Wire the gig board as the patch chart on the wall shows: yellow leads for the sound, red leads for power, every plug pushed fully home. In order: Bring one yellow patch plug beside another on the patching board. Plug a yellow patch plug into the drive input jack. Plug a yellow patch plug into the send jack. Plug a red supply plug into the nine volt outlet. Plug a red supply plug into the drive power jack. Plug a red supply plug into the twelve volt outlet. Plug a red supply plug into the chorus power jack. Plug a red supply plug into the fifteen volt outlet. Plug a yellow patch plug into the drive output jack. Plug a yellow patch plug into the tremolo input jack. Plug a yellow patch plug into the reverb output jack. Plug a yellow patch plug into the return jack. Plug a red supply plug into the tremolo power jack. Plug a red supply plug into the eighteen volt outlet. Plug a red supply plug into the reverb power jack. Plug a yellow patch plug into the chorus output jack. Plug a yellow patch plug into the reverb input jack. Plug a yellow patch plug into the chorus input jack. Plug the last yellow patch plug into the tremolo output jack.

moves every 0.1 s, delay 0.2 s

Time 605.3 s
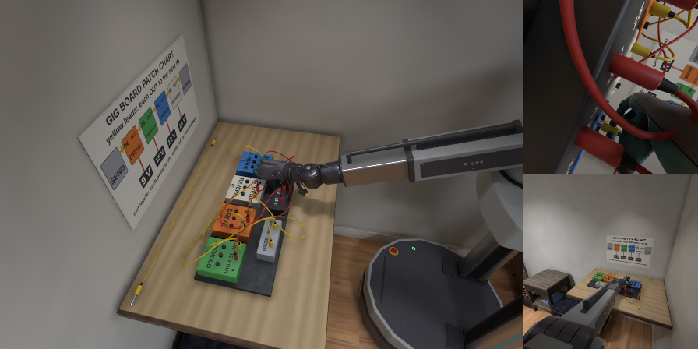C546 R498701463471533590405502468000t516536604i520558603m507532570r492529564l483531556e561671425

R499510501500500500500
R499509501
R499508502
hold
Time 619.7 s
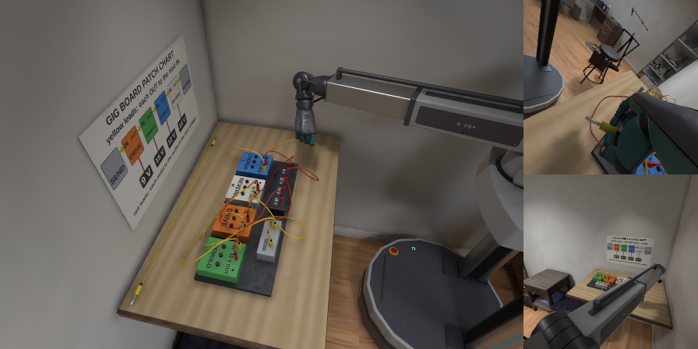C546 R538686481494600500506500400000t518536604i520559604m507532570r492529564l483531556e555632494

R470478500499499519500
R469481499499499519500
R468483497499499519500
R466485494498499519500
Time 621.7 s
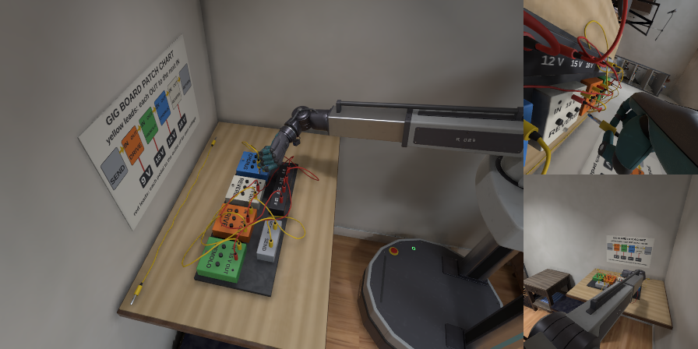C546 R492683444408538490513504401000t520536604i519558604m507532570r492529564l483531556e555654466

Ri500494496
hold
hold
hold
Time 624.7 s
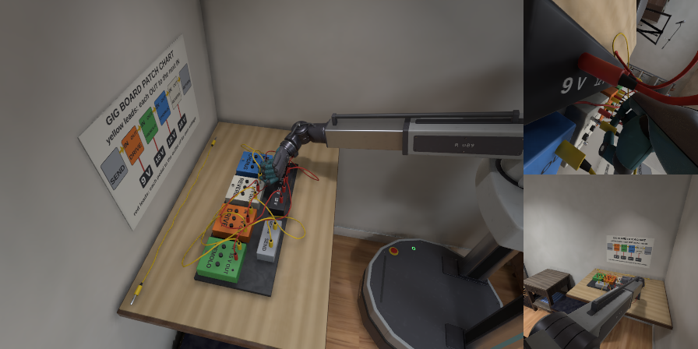C546 R492697444407534488516510402000t519536604i519559604m507532570r492529564l483531556e555665467

R500501501t500508496i502491495m500500501
R500502501t500508495i502491494
R500504501
R500505501
R499506501t500509495i502490494
R499507501t501511494i503488493
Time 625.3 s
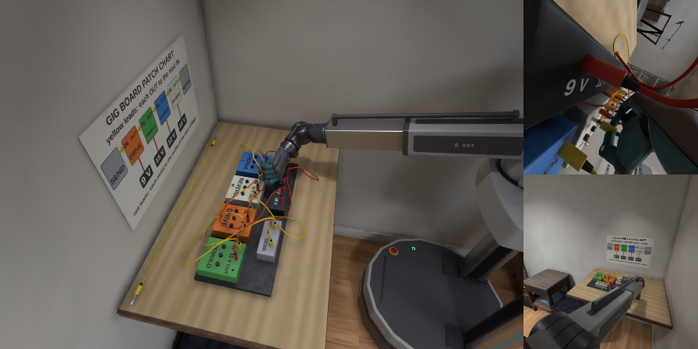C546 R493698444407534488516510402000t518536604i519559604m507532570r492529564l483531556e555666467

R499507500t501513493i503487492
R500507501t501515491i503485490
R500508501t502517490i504484489m500500499
R499509501t503518488i504482487
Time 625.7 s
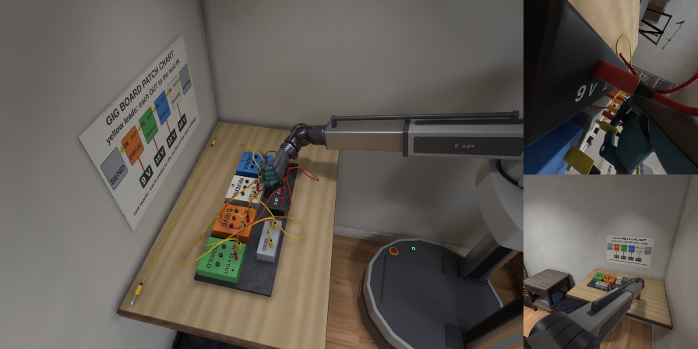C546 R493700444407534488516510402000t517536604i519559604m507532570r492529564l483531556e554668467

R499510501i504483488
R499511501
R499510501
R499510501
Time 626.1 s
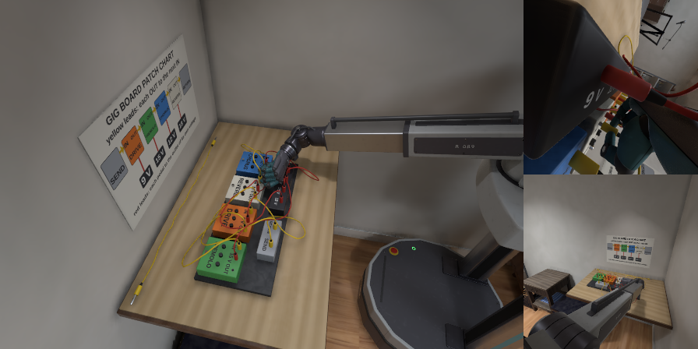C546 R493702444407534488516510402000t517536604i519558603m507532569r492529564l483531556e554670467

R499509501500499500500
hold
R499501501500500500500
hold
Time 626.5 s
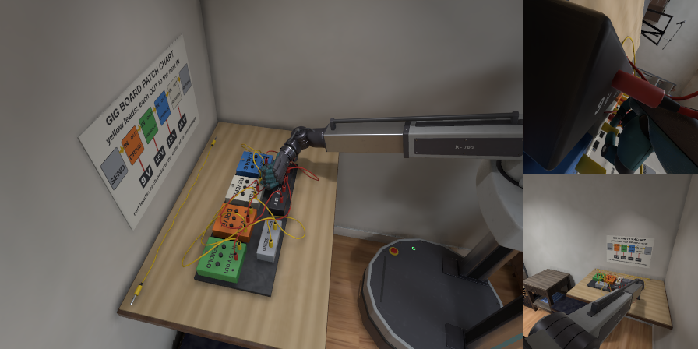C546 R493703444407535487517510402000t516537604i519558603m507532569r492529564l483531556e554671467

hold
hold
hold
R499500501
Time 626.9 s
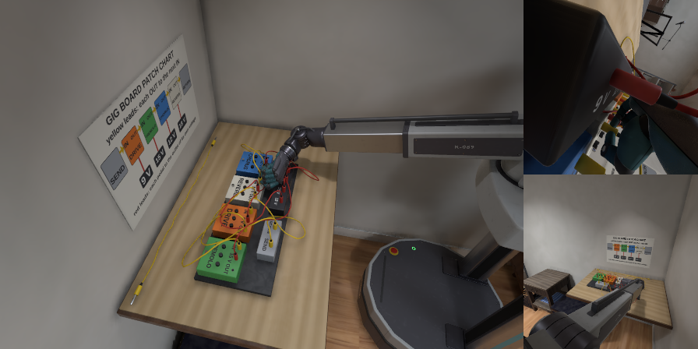C546 R493703444407535488517510402000t517537604i519558603m507532569r492529564l483531556e554670467

R499499501
R499499501
Rt502514491i503487492
Rt501509494i502491495r500500498l501500500
Rt501510494
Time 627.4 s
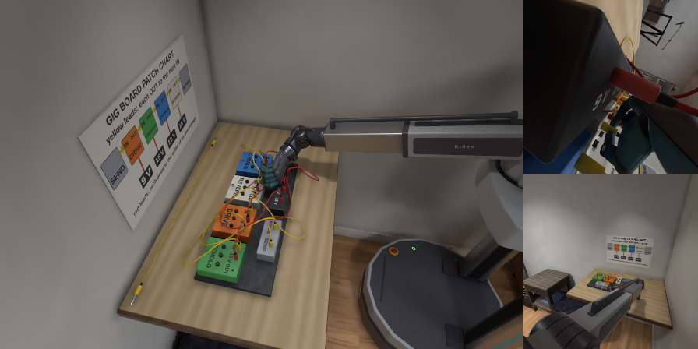C546 R493703444407535488517510402000t518537604i519558603m507532569r492529564l483531556e554670467

Rt501508495i502492495r500500499
Rt500503498i500497498l500500501
Rt500499500i499500500r500500501
Ri499500500
Rt500499500i499500500
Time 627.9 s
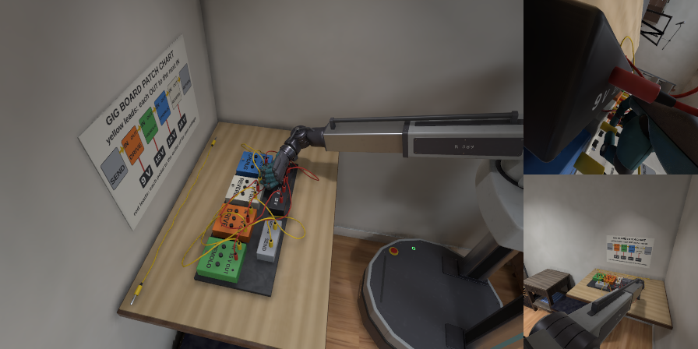C546 R493703444407535488517510402000t518536604i519560604m507532569r492529564l483531556e554670467

Rt500499500r500500499
Rt500497500i500502500
Rt500493500i499507501m500500504r500500503l500499503
Rt499491501i498509501m499501506r499501506l500500505
Rt500495501i499507501m499502509l499501510
Rt500499499i500502500m499502509l500501507
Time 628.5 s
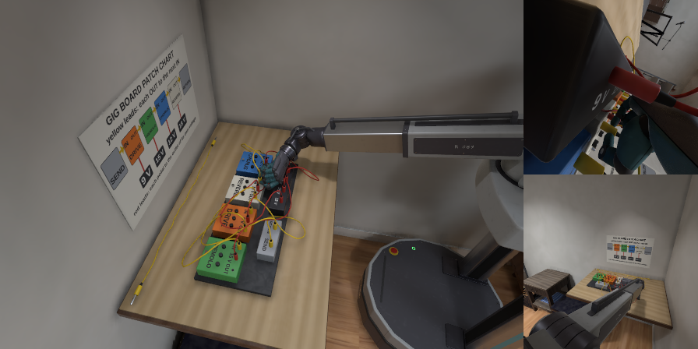C546 R492703444407535488517510402003t518530605i518564605m507532571r492528566l483530558e554670467

Rm500501506r500501503
Rm500501503r500501503l500501502
Ri500499500m500501503r500501503l500501502
Rm500501503r500501503l500501502
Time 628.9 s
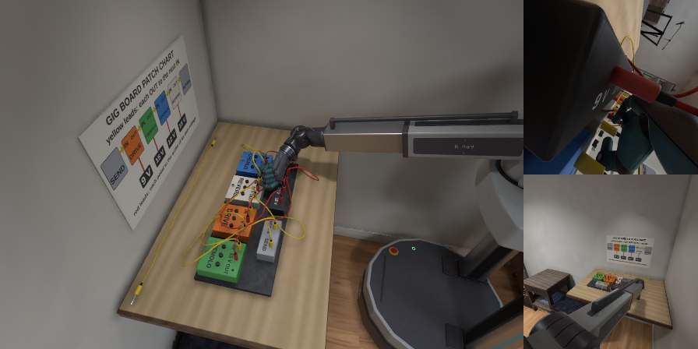C546 R492703444407535488517510402009t517527604i518569605m507534581r492530574l482531565e554670467

Rm500501503r500501503l500501502
Rm500501503r500501503l500501505
R500499500m500501503l500500504
R500492500m500501503
R501484501
R503474501
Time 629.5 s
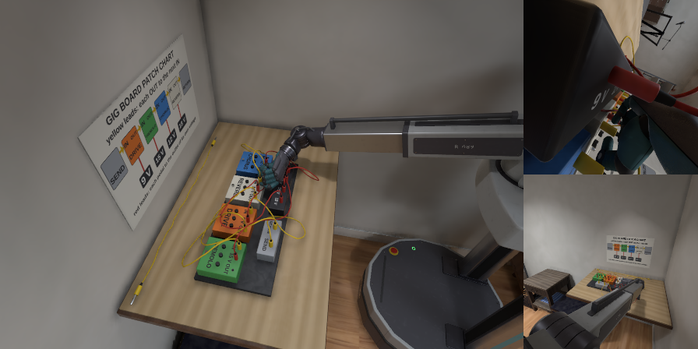C546 R492701444407535488517510402009t517528604i518568605m507536586r492532578l482532570e554669467

R505465501
R509458502498501500500
R512457502497502500500
R513462502496502500500
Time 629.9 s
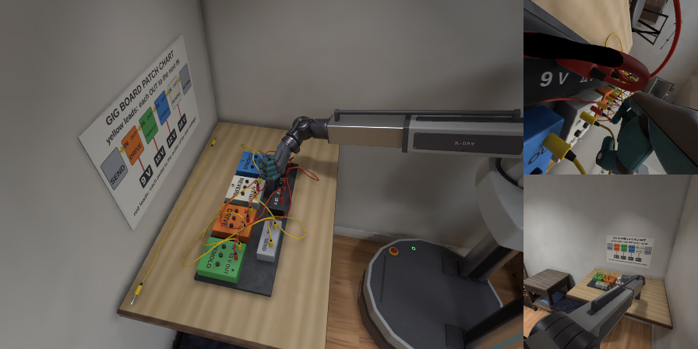C546 R495688444407535488516509402009t517528604i518568605m507536587r492532578l482532570e557657467

R511471501496502500500
R506484501
R502495501
R499500501500500500500
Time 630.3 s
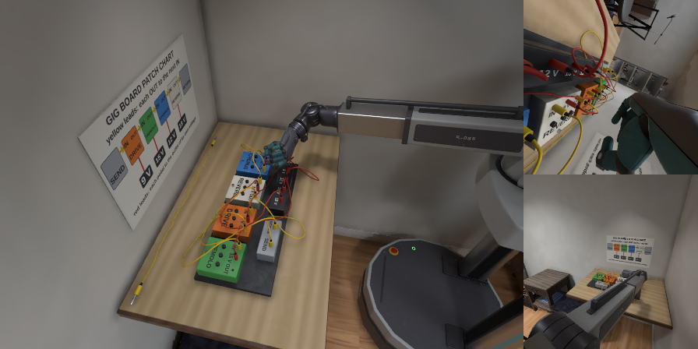C546 R499675445407535489514505401009t517528604i518568605m507536587r492532578l482532570e562647467

hold
R500500501500501500500t500498500i500502500
R503496504499506502500t499495500i499505500
R505492507497511503500t499492502i499508500
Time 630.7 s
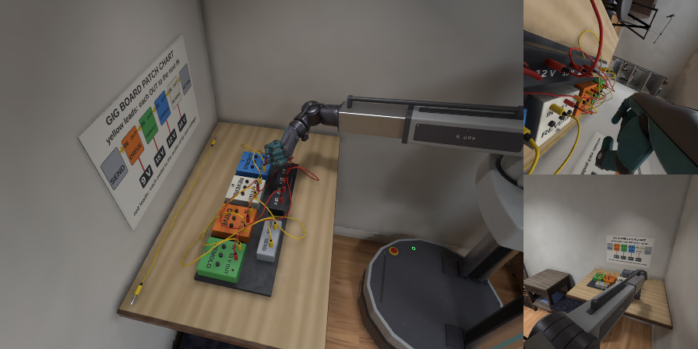C546 R499675445407535489513505401010t517527604i518568605m507536587r492532578l482532570e563647467

R507491508497514504500t498490503i498510501
R506491509497515504500t498488506i498509505
R506491509496515503500t499488510i499511511
R506492510496515503500t499489513i499511515
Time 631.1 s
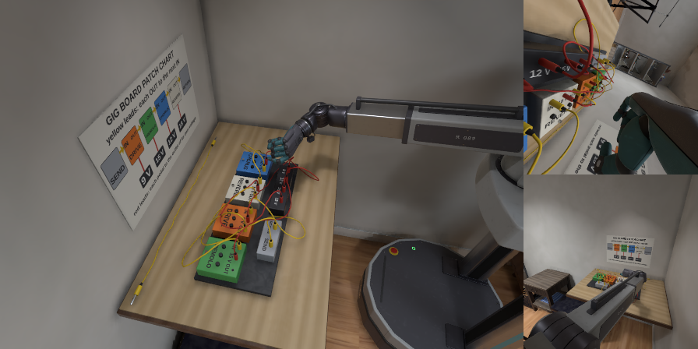C546 R501671449405530505495501400026t516517607i516579607m507536587r492532578l482532570e571647463

R506492510496515503500t501494510
R506492509496515503500t500498505
R506494510496515503500t500499502
R505496510496515502500
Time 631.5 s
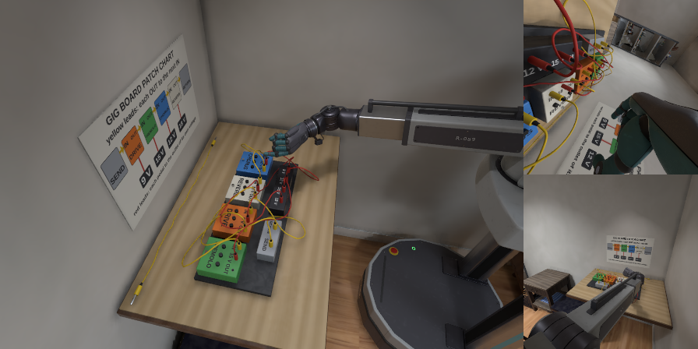C546 R504668453407528524473494404042t516506620i515590622m507536587r492532578l482532570e579646458

R505496511496515501500
R505496511496515501500t500499500
R505497511495515501500
R504497510495514501500
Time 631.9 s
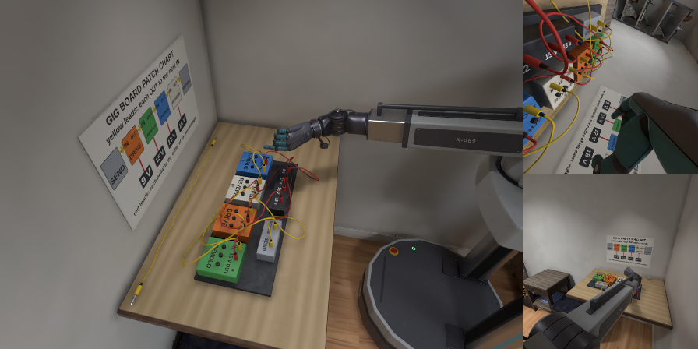C546 R506666458414528542453488412042t515505621i515590622m507536587r492532578l482532570e584646452

R504497511495514500500
R505497511496514500500
R505498512497513500500
R504498512499513499500
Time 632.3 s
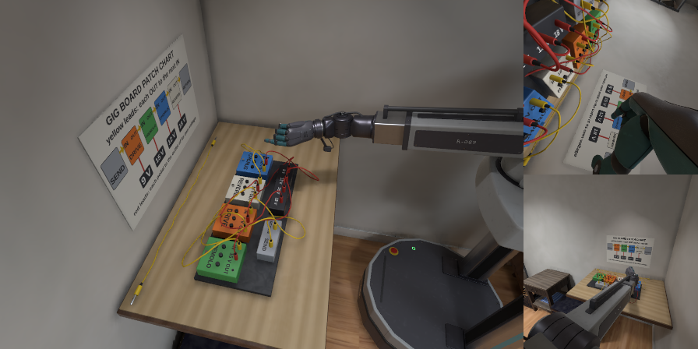C546 R509665463424532557436482425043t515505621i515590622m507536587r492532578l482532570e586645448

R503498512500513498500
R504498512500513498500
R504498512500512498500
R504498513501512497500
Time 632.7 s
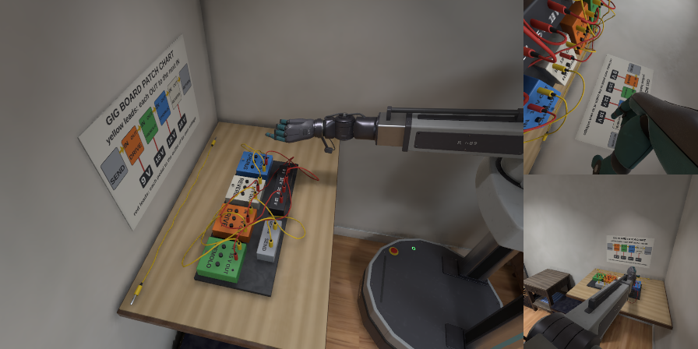C546 R511664469436534569423482438043t515505621i515590622m507536587r492532578l482532570e586643444

R503499513502512497500
R503499514502513497500
R503500515501513497500
R503500515500513497500
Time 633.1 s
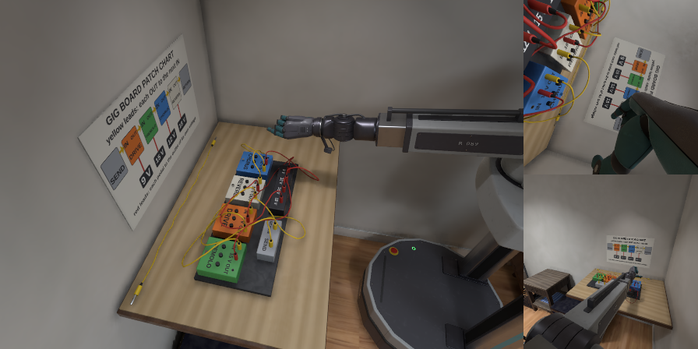C546 R513664475451534580413487452043t515505621i515590622m507536587r492532578l482532570e584642441

R502500515499513498500
R502501515498514498500
R502502517497514498500
R502503517495514498500
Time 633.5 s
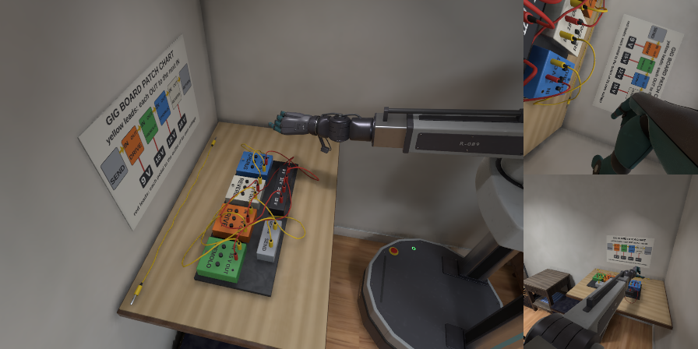C546 R515664481468537587405489470043t515505621i515590622m507536587r492532578l482532570e580640440

R501503517494515499500
R501503518494515499500
R500504519494515498500
R500505520493515498500
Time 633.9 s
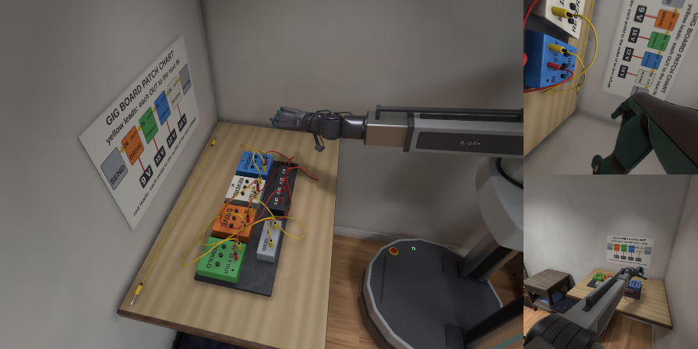C546 R516666488488545589401490492043t515505621i515590622m507536587r492532578l482532570e573639441

R500505520493515498500
R501505519493515497500
R500505518493514497500
R500504517494513498500
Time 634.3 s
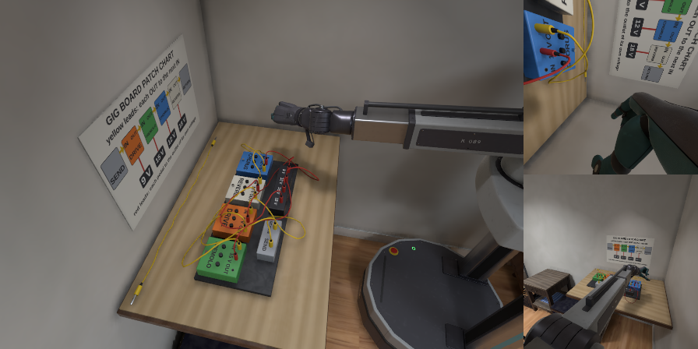C546 R517668496509553584401494514043t515505621i515590622m507536587r492532578l482532570e564637445

R500504517495512498500
R500504515495510498500
R499503510496506498500
hold
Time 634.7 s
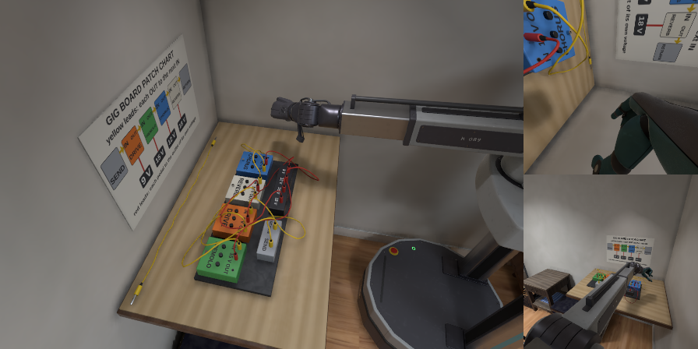C546 R518671503525559577405499531043t515505621i515590622m507536587r492532578l482532570e556635450

hold
hold
B503502500
B510506500
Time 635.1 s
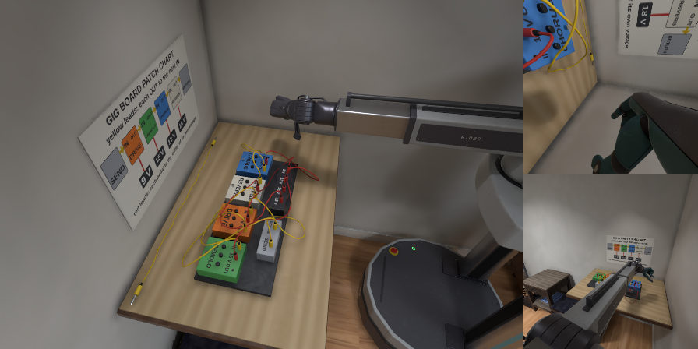C546 R518671504527560575406500533043t515505621i515590622m507536587r492532578l482532570e555634451

R499501500 B521512500
B531519500
B540525499
B548530499
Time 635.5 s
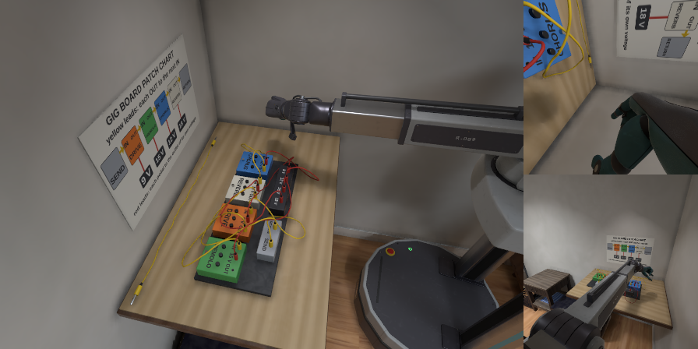C546 R509671502526560575406500533043t515505621i515590622m507536587r492532578l482532570e545635449

B553532500
B555534500
B555534499
B554533499
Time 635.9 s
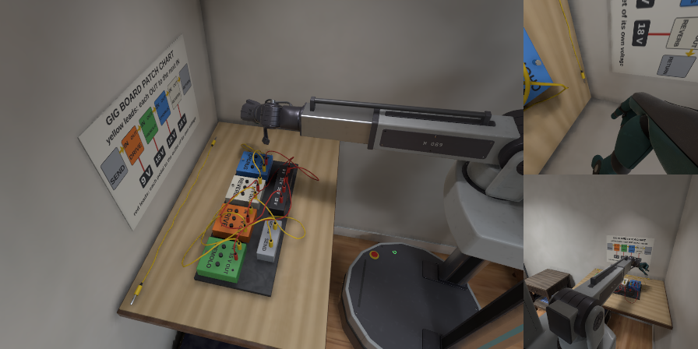C546 R484671497527560575406500533043t515505621i515590622m507536587r492532578l482532570e521634444

B549529499
B541525499
B532520500
B522514500
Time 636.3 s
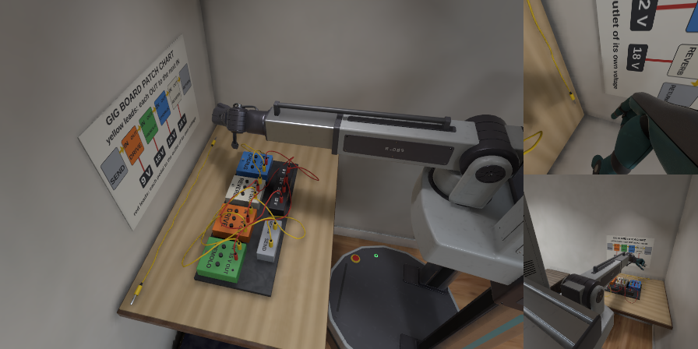C546 R461671492527560575406501534043t515505621i515590622m507536587r492532578l482532570e498634439

B511507500
hold
hold
hold
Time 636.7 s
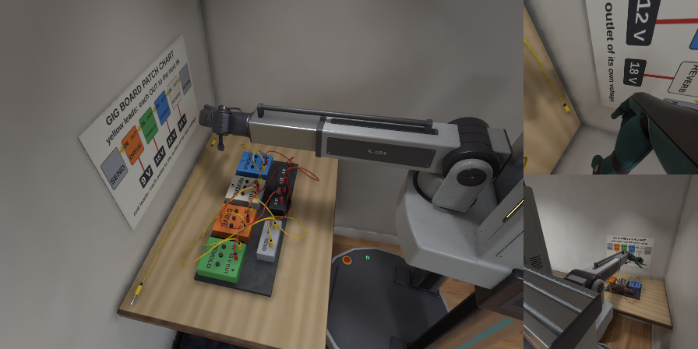C546 R454671491527560575406500534043t515505621i515590622m507536587r492532578l482532570e491634438

hold
hold
hold
R498508509
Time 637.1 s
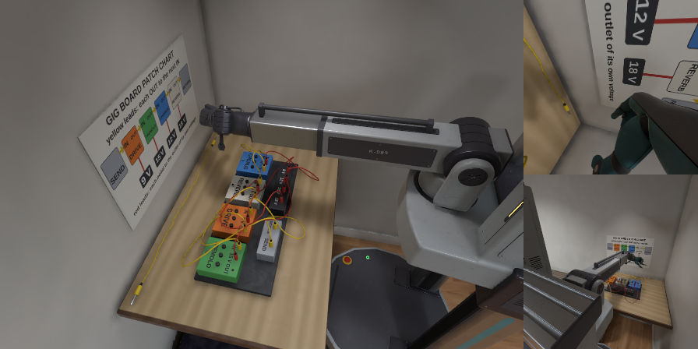C546 R454671490527560575406500534043t515505621i515590622m507536587r492532578l482532570e491634437

R496518519500499500500
R494529527
R493536531500498500500
R491542530
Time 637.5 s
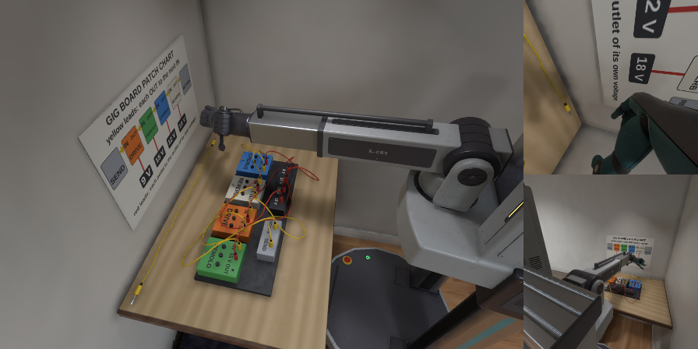C546 R453678497526560575406500533043t515505621i515590622m507536587r492532578l482532570e489640443

R491543527500498501500
R490545523500498501500
R491545519500498500500
R492539513500498500500
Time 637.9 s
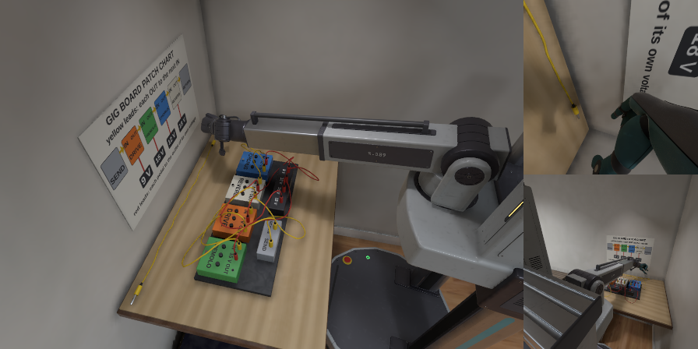C546 R449696508525560576405500531043t515505621i515590622m507536587r492532578l482532570e486656454

R494531509
R496523506
R497517504
hold
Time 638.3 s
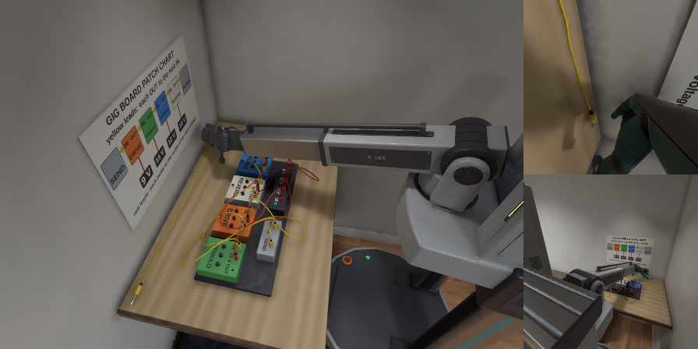C546 R446710512523560576404500529043t515505621i515590622m507536587r492532578l482532570e483668458

R500502501
hold
hold
R499507500500499500500
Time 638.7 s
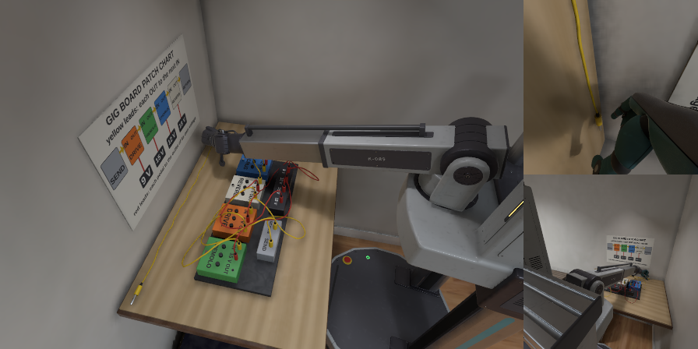C546 R446712513523560576404500529043t515505621i515590622m507536587r492532578l482532570e483670458

R498513499
R499515500
R499513500
R500510501
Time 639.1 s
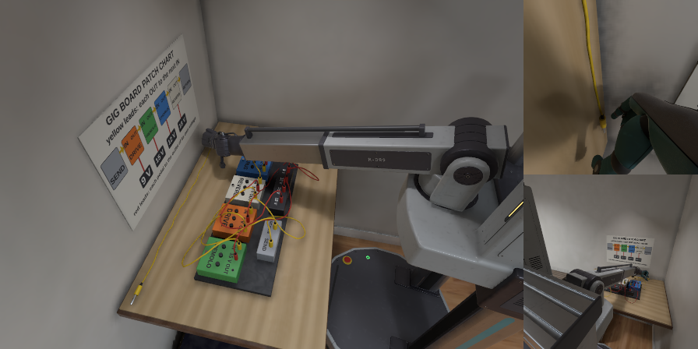C546 R446716513523560577404500528043t515505621i515590622m507536587r492532578l482532570e482674458

R500506501
R502503500
R504501499500501500500
R507500497500502500500t499500500
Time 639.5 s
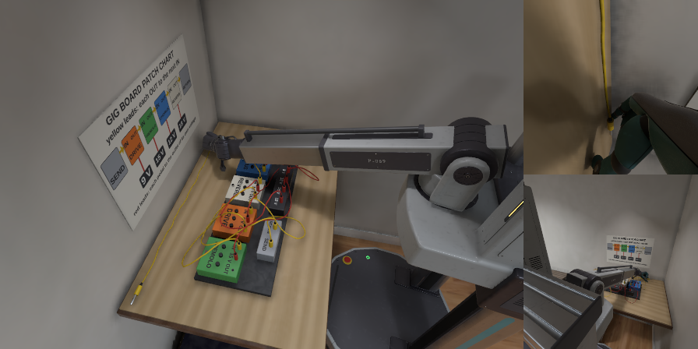C546 R446719513523560577404500528043t515505621i515590622m507536587r492532578l482532570e482677458

R509500496500503500500
R511500496500504500500t500499500
R512500495500505500500t501500500
R512500495500504500500
